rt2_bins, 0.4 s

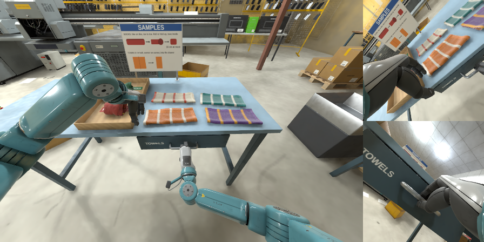R 573 -13 731, 82 1 -58, 58 1 82, 0, tips 16 41 123, 22 53 126, 6 52 125. L 552 162 962, 0 0 -100, -100 -1 0, 46, tips 15 -16 125, 21 -77 125, 4 -77 125. Base. Head 0 42. Camera 200 0 1260, 74 0 -67, 0 -100 0

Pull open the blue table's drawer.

0 106 127 128 128 128 128 255 128 128 128 128 128 128 128 128 128 128 128 128 128 128 128 133 128 128 128 128 128 128 128 128 128 128 128 128 128 128
